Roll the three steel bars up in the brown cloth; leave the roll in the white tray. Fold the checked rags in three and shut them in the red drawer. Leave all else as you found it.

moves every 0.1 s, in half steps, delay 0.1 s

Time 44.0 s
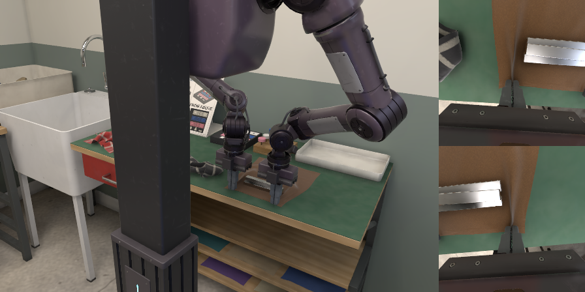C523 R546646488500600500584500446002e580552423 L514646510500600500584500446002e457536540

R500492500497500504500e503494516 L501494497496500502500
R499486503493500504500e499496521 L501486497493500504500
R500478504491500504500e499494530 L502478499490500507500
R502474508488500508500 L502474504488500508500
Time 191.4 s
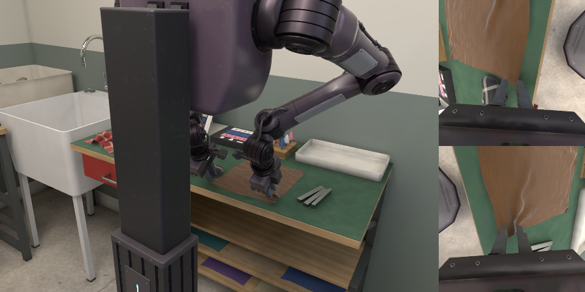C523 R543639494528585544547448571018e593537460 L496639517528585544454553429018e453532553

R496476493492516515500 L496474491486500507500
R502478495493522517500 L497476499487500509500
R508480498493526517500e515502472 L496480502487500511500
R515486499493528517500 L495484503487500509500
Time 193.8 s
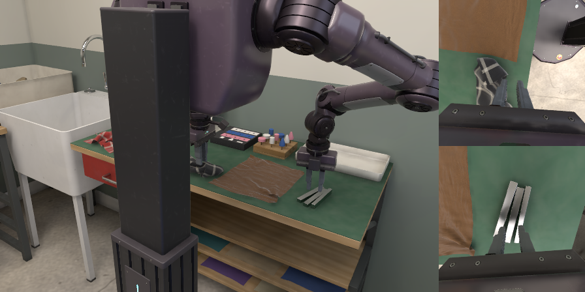C523 R579636494505600502588496453024e606539430 L487629525503600505446506416018e422529549

R524502499499526507500e502494499 L491498504494500505500
R517502498500518504500 L495498503
R511500499499512503500 L496498502498500501500
hold
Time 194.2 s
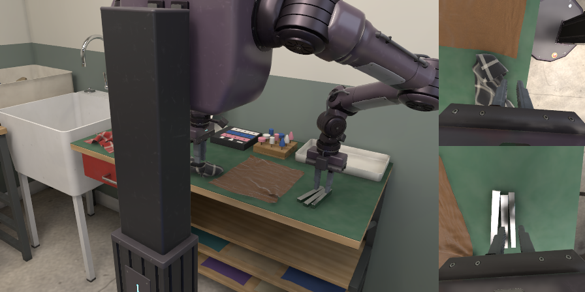C523 R584637494501600501580500440024e606538430 L486629527500600501446501416018e422528549

R500498500
R500498500500500500500
hold
R499500498
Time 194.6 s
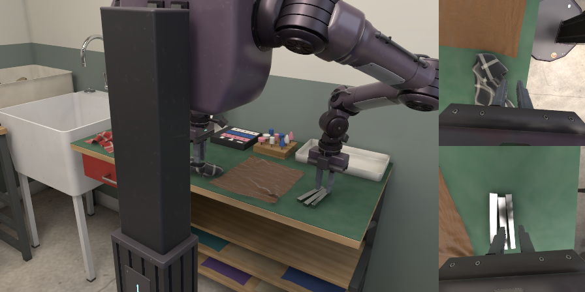C523 R584637494500600500578500437024e606538430 L485629527500600500446501416018e422528549

R499506498
R498514496500500500497
R498520496
R499524498
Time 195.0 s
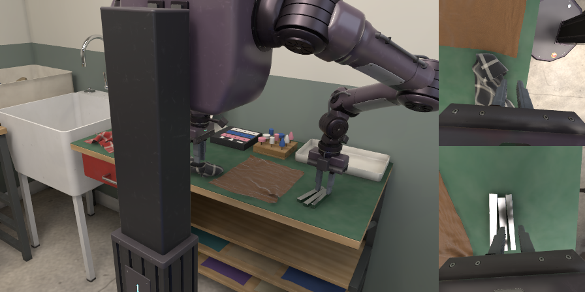C523 R584639494500600500578500437024e605539430 L485629527500600501446501416018e422528549

R500522500
R499516498
hold
hold
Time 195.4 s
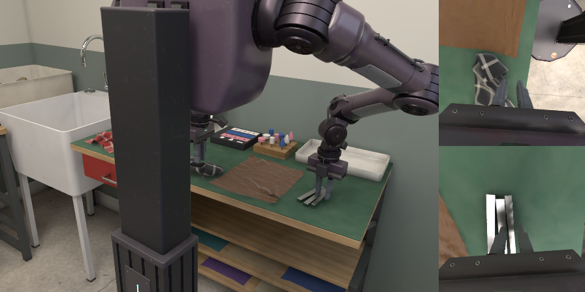C523 R584643494500600500578500437021e605541431 L485629527500600501446501416018e422528549

hold
R499500498500500500479
hold
hold
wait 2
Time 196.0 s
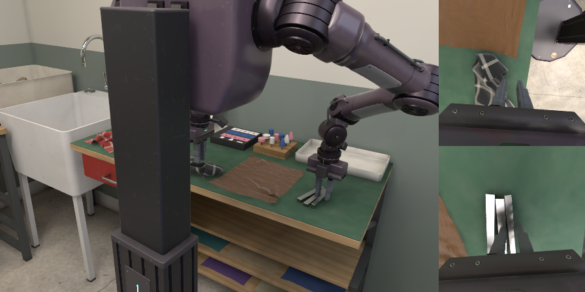C523 R584643494500600500578500437019e605541431 L485629527500600501446501416018e422528549

hold
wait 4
R501496497
R504494494503500501500
R504490496505500506500
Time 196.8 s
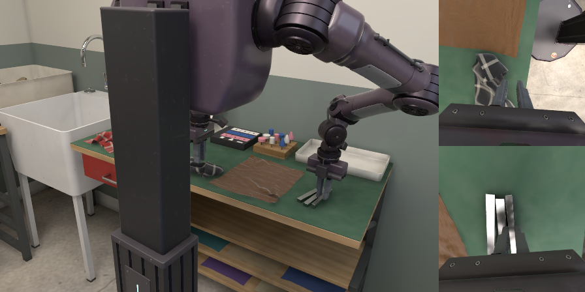C523 R584643494500600500578500437012e605540430 L485629527500600500446501416018e422528549

R504488494507500510500
R505490493512500514500
R504494494515500517500
R504496494519502520500
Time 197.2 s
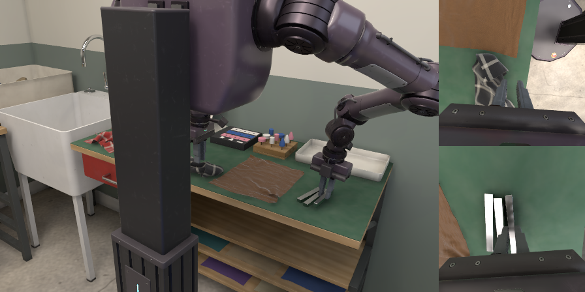C523 R585642493493600505578509438012e606539424 L485629527500600501446501416018e421528549

R504496496520502522500
R504498496520500522500
R502498495518502522500
R502498495518502522500
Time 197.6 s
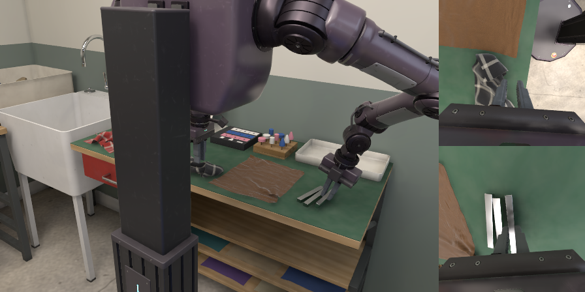C523 R587641492477595519574530440012e607538414 L485629527500600501446501416018e421528549

R502498495520500522500
R504498494520500522500
R504496494517502521500
R504496494517502521500
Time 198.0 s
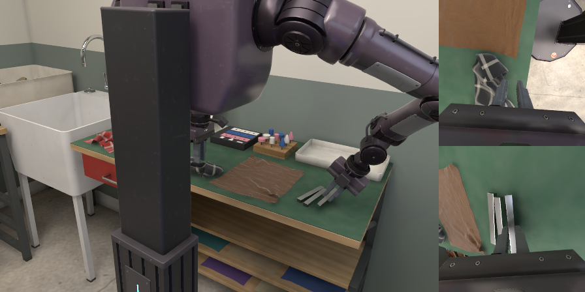C523 R588641491460585534565552446012e607538407 L485629527500600501446501416018e422528549

R504496494520502522500
R504498496519500520500
R504500494515500517500e498506505
R504502494512502514500
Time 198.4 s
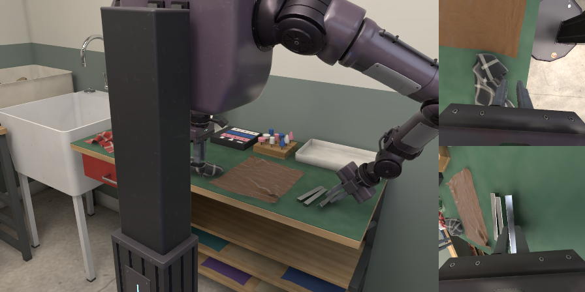C523 R589641490449574544557567453012e606539405 L485629527500600501446501416018e422528549

R504504494507502510500
R500504496
R499504498
hold
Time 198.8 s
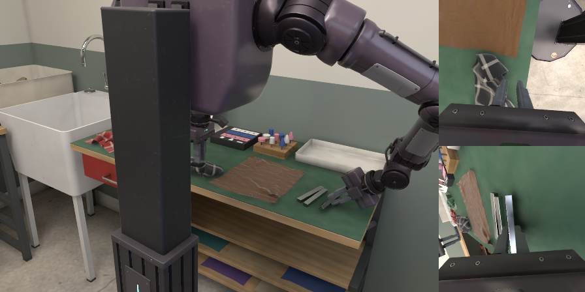C523 R590642489444567548551574456012e605540406 L486629527500600501446501416018e422528549

hold
hold
R499496498503500501500
R499498498503500501510
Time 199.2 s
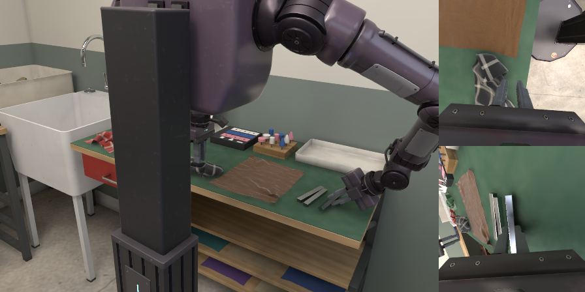C523 R590643489444567548551574456012e605541406 L485629527500600501446501416018e422528549

R497496499500500500506
R495494503
R496494502
hold
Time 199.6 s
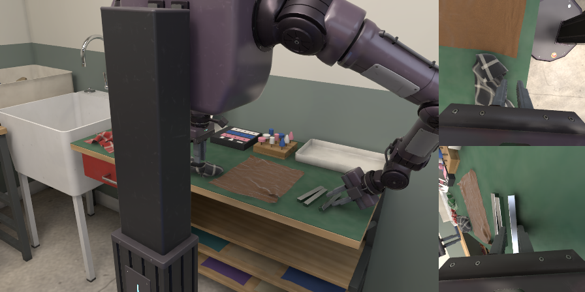C523 R589642490444567549551574457022e605540405 L485629526500600501446501416018e422528549

R501498497
R504496494
R507494492
R509494491
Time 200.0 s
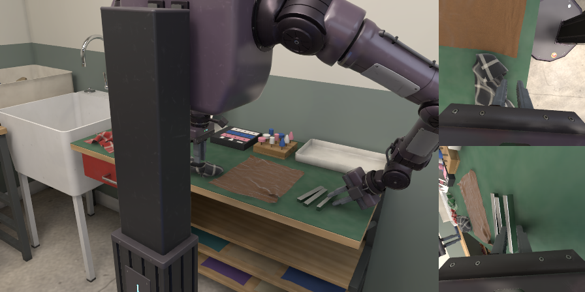C523 R590642489443567549551575457018e605540405 L485629527500600501446501416018e422528549

R505496493
hold
R497498499
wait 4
R498498501
hold
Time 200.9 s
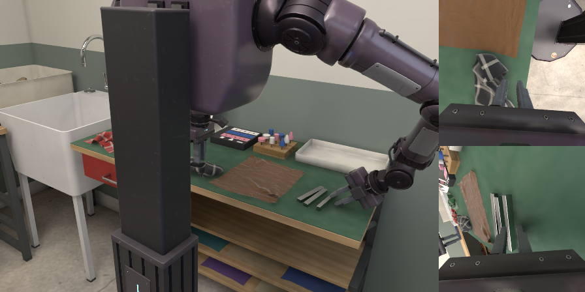C523 R591641488443567549551575457018e606539405 L485629527500600501446501416018e422528549

hold
hold
R497490499
R496482497499500498500
R495480498495500494500
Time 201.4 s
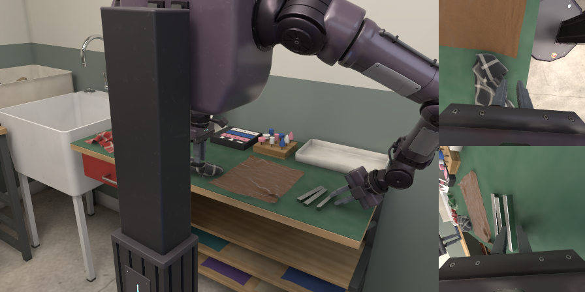C523 R591640488444567548551574456018e606538404 L485629527500600501446501416018e422528549

R488480499491502491500
R482482500487504487500
R474488502482504482500
R472494503478504478500
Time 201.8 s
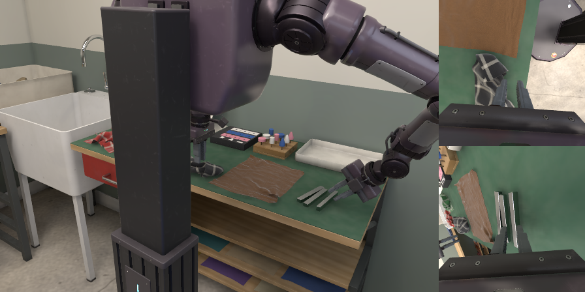C523 R589637488449574545555568451018e607536401 L485629527500600501446501416018e422528549

R471498501478504478500
R470500502478504478500
R470500502478504478500
R471498501477504476500
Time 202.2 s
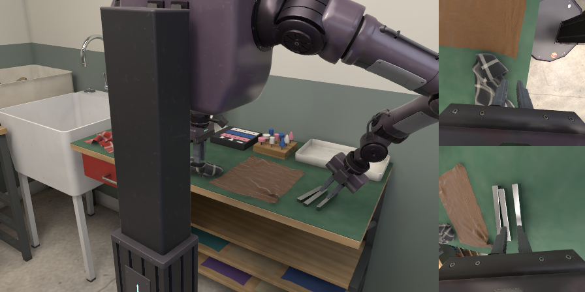C523 R583636489464588532563548439018e607535403 L485629527500600501446501416018e422528549

R470498499477506476500
R471496501478506478500e501512555
R473498500478504478500
R472498503478504478500
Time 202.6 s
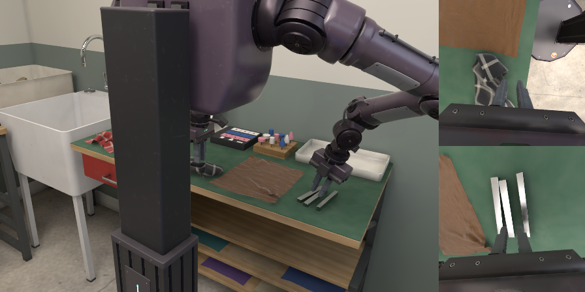C523 R577636489482597517567525430018e608537412 L485629527500600501446501416018e422528549

R469500504480504481500
R470502508485502483500
R471504510489502487500
R477504507493502495500
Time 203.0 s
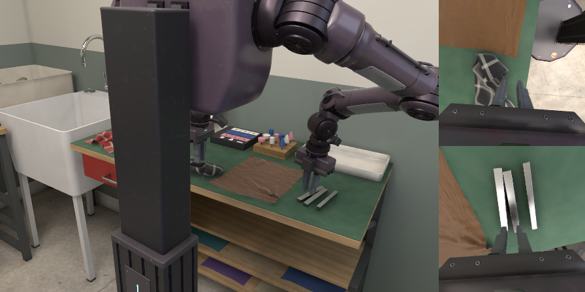C523 R571636491497600504567505426018e605542426 L485629527500600501446501416018e422528549

R483504506
R492502502499500498500
hold
R499500498
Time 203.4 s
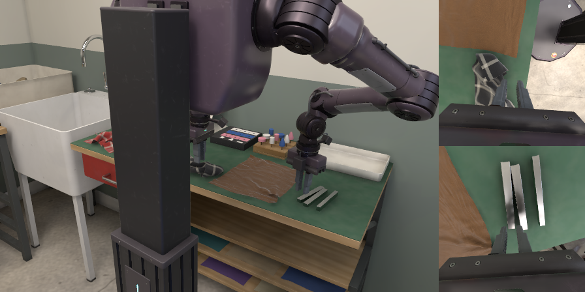C523 R567637492500600500567500426018e603544432 L485629527500600501446501416018e422528549

hold
hold
R496504496
R491510491
R485516487
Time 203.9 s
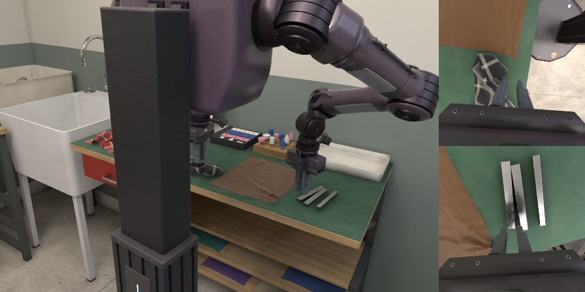C523 R567638492500600500567500426018e602544432 L485629527500600500446501416018e422528549

R483522488
R489524492500502500500
R496522497
R507518505
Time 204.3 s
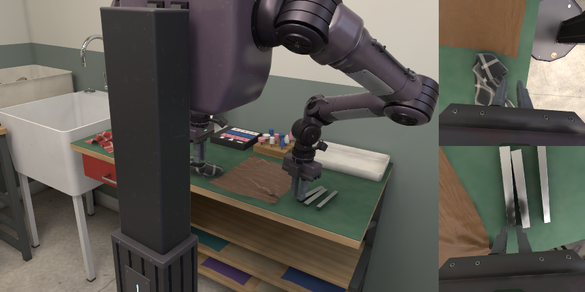C523 R564643490500600500566500425018e601547432 L485629527500600501446501416018e422528549

R519512515
R529504523
R534500528e503490519
R531498527
